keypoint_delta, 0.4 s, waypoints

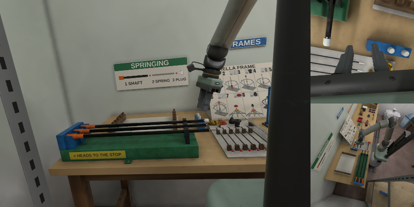R 178 175 641, -26 96 4, -20 -10 98, 31. Camera 289, -2 22 98, 100 9 0

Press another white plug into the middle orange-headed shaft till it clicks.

R437502534613501525591505518
